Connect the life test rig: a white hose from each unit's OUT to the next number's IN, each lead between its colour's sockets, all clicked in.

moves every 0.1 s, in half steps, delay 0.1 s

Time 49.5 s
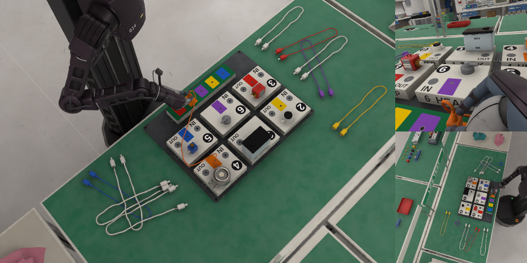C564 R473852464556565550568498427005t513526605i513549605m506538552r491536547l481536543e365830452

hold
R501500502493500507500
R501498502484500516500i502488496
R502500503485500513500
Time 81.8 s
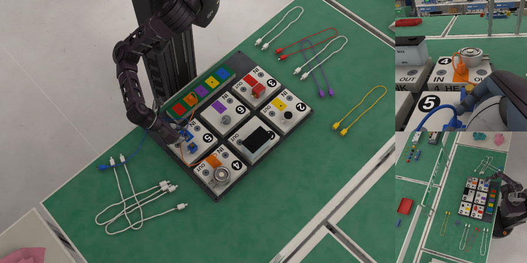C564 R469851423560573532546501411009t513524605i513555606m506536559r492534552l482534548e415820494

R504498502t499506500i501494500
Ri500496500
Rt500504499i501494498
R503500501t502518493i503481492m500500498r500500498l500500499
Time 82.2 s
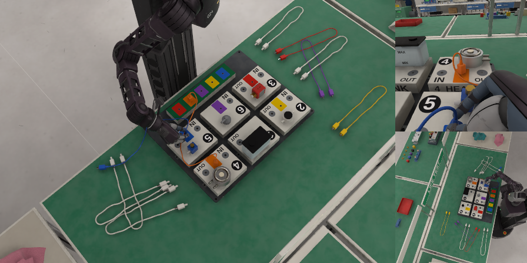C564 R469851423560573532546501411001t513529605i513549606m506537562r492534555l482533550e415820494

Rt500501500i500499500m499500500r500499500l500499500
R502500503t500501500i499500500
R503502505t501511497i499490496m500500499r500500499l501500500
R503508505t502520492i502481491m500500497r500500497l501500498
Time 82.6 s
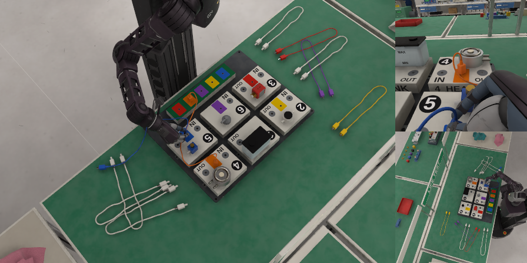C564 R469851424560573532546501411000t513531604i514547605m505537562r492533555l482532550e416820494

R502512503t502517493i503484492
R502514503t501512495i501487494m500500497r500500498l501500498
R504518502t500507497i501490496m500500497r500500498l501500498
R502518503t500508497i502488496r500500498
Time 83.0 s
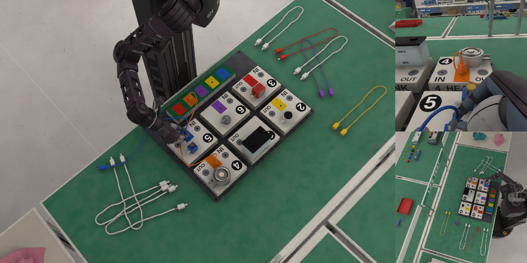C564 R470851424561573531546500411000t514533603i513548605m505537558r492533552l483533547e416821494

Rt501514494i503483493m500500497r500500498l500500498
Rt502522490i504477488r500500498l500500498
Rt502521491i504478489m500500498r500500498
Rt501519492i502478489m500500498
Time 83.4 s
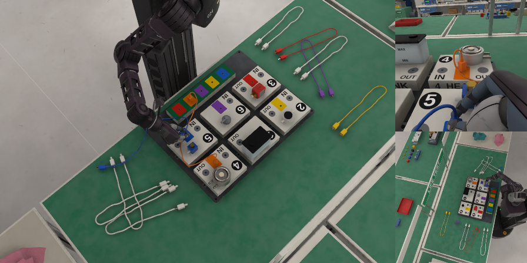C564 R469853424560573532546501411000t514533603i516547605m505537555r492533550l483533545e416821494

Rt501511495i501486494m500500499
R501506502t501502499i501497499m500500501r500500501
R503504501t501498500i501502500l500500501
R504502502t501496500i501504500
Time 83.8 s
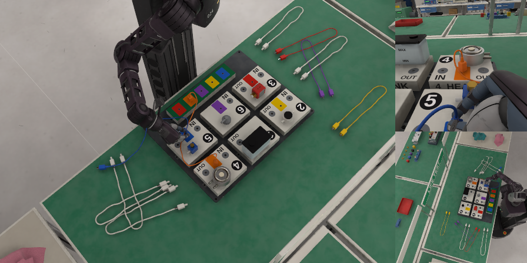C564 R470852424560573532546501411000t514532603i515548605m505537555r492533550l483533545e416821494

Rt500492500i501509500m500500501r500500501l500500501
Rt499487501i499512500m500499504r500500502l500500501
R503498501t499491501i499512500m500500505l500499502
R502494499i498505500m500500505r499501504l500500501
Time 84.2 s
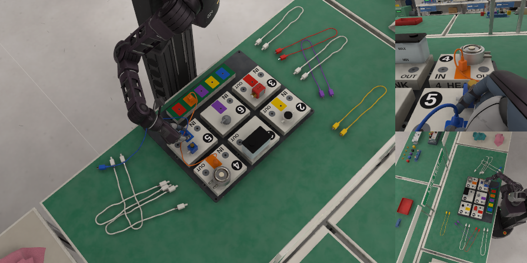C564 R470853424560573532546501411011t514523604i515558605m505537557r492533551l482533546e416821495

R498486497t499498500i498500500l500500501
R487476492m500500502l500500501
R473468485r500500502
R456456477l500500501
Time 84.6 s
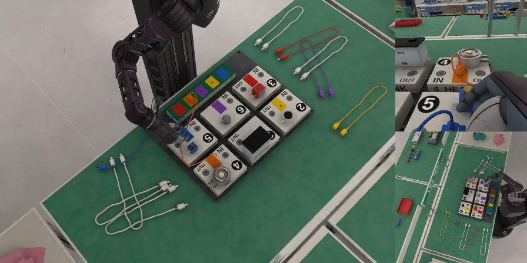C564 R466848422560573532546501411016t513520604i513560605m505537562r492534555l482532548e414819493

R446452474497502507500l501500501
R444466478488508525500l501500501
R442482481482512541500l500500501
R436490483479514548500e480472516
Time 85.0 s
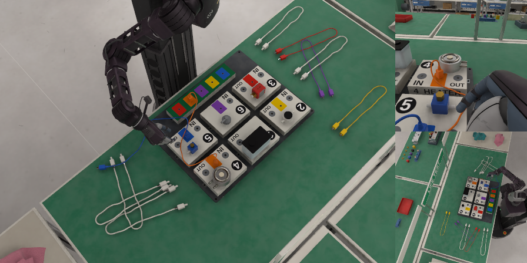C564 R453841416548584523541502409016t513520604i513560605m505537562r492534556l482532549e407811491

R424496481479514551500
R417498477480514549500l500501501e496494512
R408498475483514550500e502500506
R404498473484516552500
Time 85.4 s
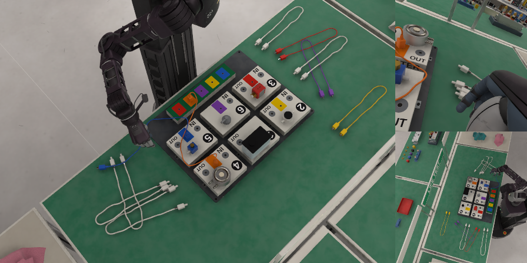C564 R437841411521597508532501405016t513520604i513560605m505537562r492534556l482533550e405809494

R402500472485516553500
R403500471487514552500e497498492
R406502472490514553500e511520488
R410506474490516553500e513522487
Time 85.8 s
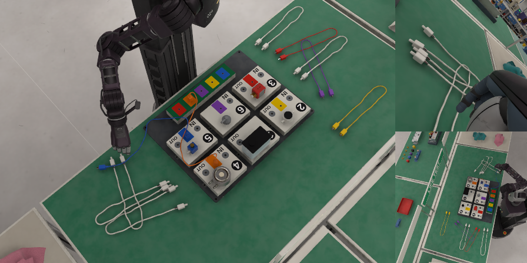C564 R412841404479598496520501402016t513520604i513560605m505537562r492534556l482533550e405808493

R418524475491516554500e515522487
R431556479493514551500e528536488
R447580483495514547500e542550486
R466586489497510538500e545554489
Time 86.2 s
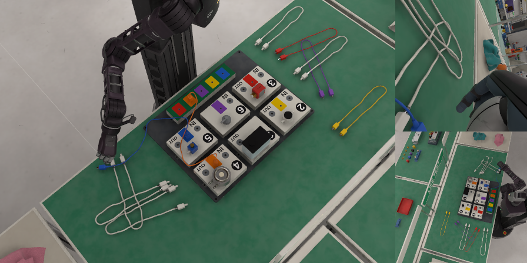C564 R395851399445584495509500400016t513520604i513560605m505537562r492534556l482533550e411815490

R484566494499506527500e539542490
R496536498500504514500e523524494
hold
hold
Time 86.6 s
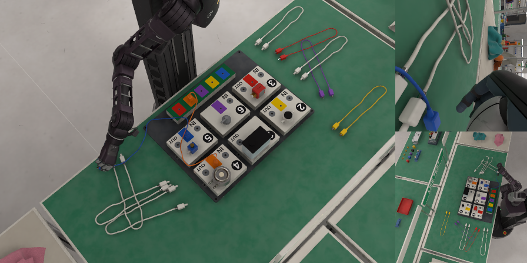C564 R392859398435576497505500400016t513520604i513560605m505537562r492534556l482533550e416821489

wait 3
R506500501
hold
R503500501
hold
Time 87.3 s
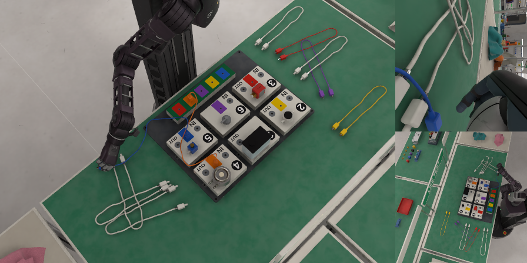C564 R392859398435576497506500400016t513520604i513560605m505537562r492534556l482533550e416821489

hold
R494516502
R488532501498502501500
R491536501
R498528501
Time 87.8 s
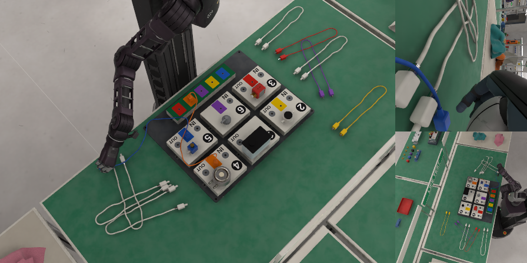C564 R390864398435576497505500400016t513520604i513560605m505537562r492534556l482533550e417822489

R503518501
R503508501
hold
hold
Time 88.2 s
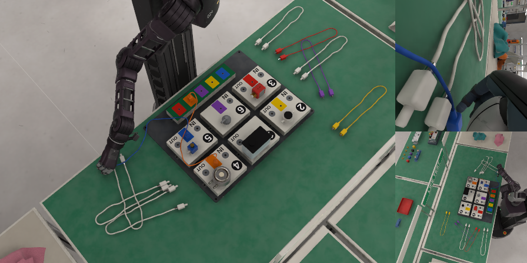C564 R390867398435576497505500400016t513520604i513560605m505537562r492534556l482533550e419824488

hold
hold
hold
R501498502
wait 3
Rt500504500i500495500
hold
Ri500495500
Rt500503500i500495500
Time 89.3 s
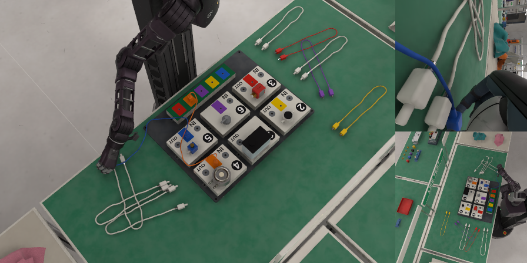C564 R390867398435576497505500400010t513523604i513555605m505537562r492534556l482533550e419823489

Rt500503500i500495500
Ri500495500
Rt500503500i501494500
Rt500501500i500497499
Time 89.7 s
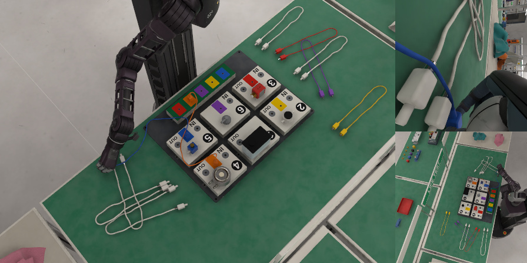C564 R390867398435576497505500400007t513525604i513552606m505537562r492534556l482533550e419823489

Rt500505499i501493498m500500499r500500499l500500499
Rt501510497i502490496m500500497r500500497l501500498
Rt501512496i502488495
Rt501513496i502487495m500500497l501500498
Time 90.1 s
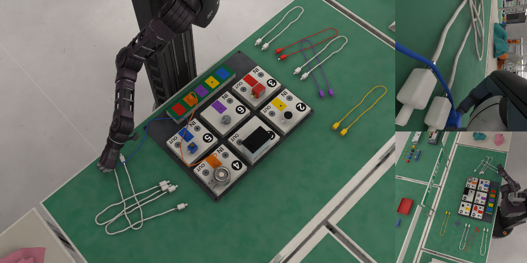C564 R390867398435576497505500400005t513525604i514550605m505537560r492534554l482533549e419823489

Rm500500497r500500498l500500498
Ri502488496r500500498
Rm500500497r500500498l500500498
hold
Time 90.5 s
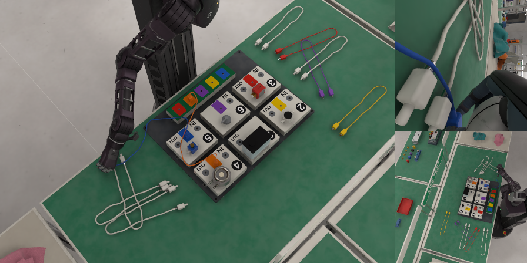C564 R390867398435576497505500400005t513526604i513549605m505537557r492533552l482533547e419823489

R503494501m500500498r500500498l500501498
R503472501m500500498r500500498
R501446502
R501424502501504494500m500500498r500501498l500501498
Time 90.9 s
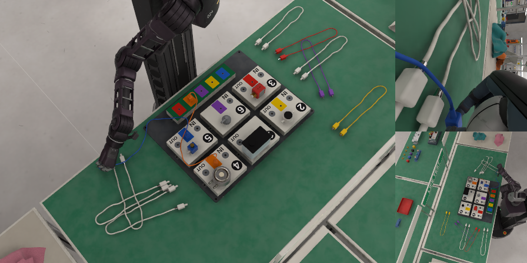C564 R390863398435576497505500400005t513526604i513549605m505537555r492533549l482534545e418823489

R500408500500508486500
R499402498499514474500
R499402498500518464500
R500412500498518461500m500501499r499501499
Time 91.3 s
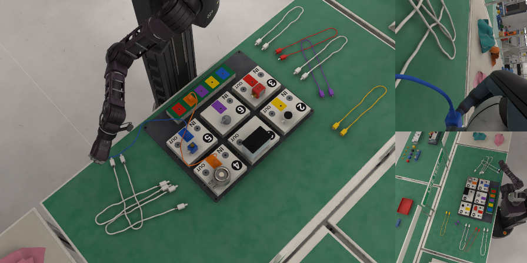C564 R390845398446584501497500400005t513526604i513549605m505537553r492534548l482535543e411816488

R500428500497518466500
R500460500498512479500
R503484501
R503498501
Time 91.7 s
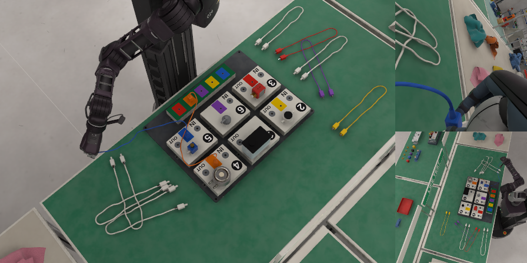C564 R390833398465594505487500401005t513526604i513549605m505538552r491535547l482535543e407810483

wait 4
R503500501
hold
hold
hold
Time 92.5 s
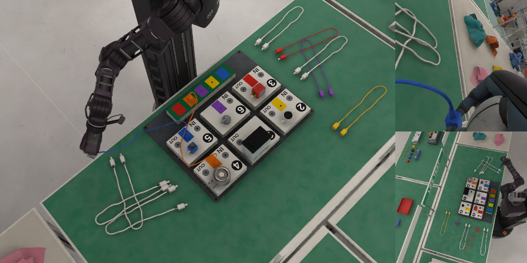C564 R390833398465593505487500401005t513526604i513549605m505538552r491535547l482535543e407811483

B500502501
B500508504
B499518509
B498528513
R504494507 B498537518
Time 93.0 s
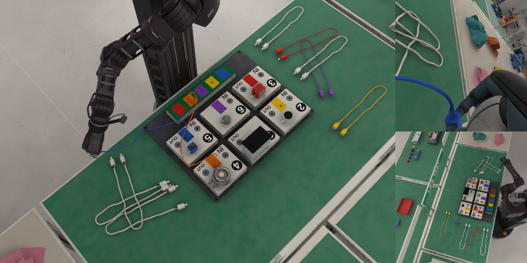C564 R393834399465593505488500401005t513526604i513549605m505538552r491535547l482535543e409811485

B498546522
B498553525
B497558528
B496562530
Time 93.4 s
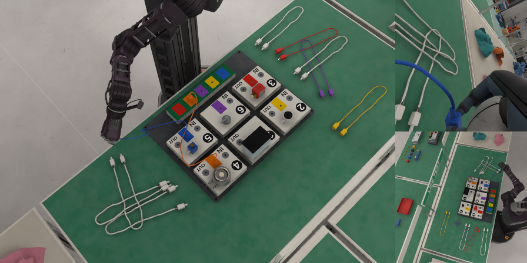C564 R412833414464593502495500400005t513526604i513549605m505538552r491535547l482535543e423811503

B496567532
B496570533
B496570534
B496569534
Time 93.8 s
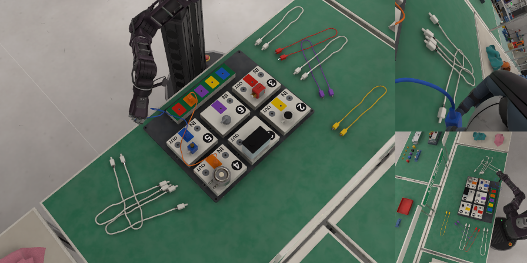C564 R432833433464593499504500400005t513526604i513549605m505538552r491535547l482535543e434810520

B496566532
B496564531
B496560529
B497554526
